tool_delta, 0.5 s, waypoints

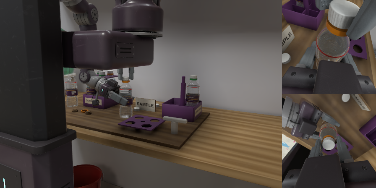R -65 121 964, 0 100 1, 92 -1 38, 38. L -57 224 961, 85 42 -32, -36 0 -93, 59. Base. Camera 315, 0 20 98, 100 0 0

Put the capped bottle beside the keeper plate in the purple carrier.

R500499500500501378500 L500500500500500500497 B500500500
